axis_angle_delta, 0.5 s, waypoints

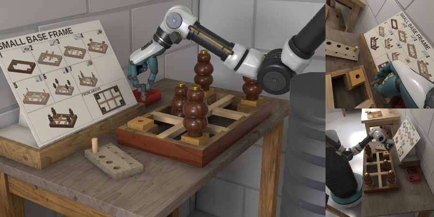R 563 -330 156, 3 -8 -100, 95 32 0, 7, tips 15 35 124, 24 57 126, 6 57 125, -10 43 56, -22 42 51. Base. Camera 179 951 566, 23 -91 -34, -97 -24 -1

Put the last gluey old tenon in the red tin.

position: 1.7 -20.2 0.0; rotation: -0.91 -0.26 -0.32 19.4; gripper: 0.0; thumb: 0.2 1.4 -0.4; index: -0.2 -1.0 -0.3; middle: 0.0 -0.6 -0.3; ring: 0.0 0.0 0.0; little: 0.1 0.0 0.1
base: 0.0 0.0 0.0
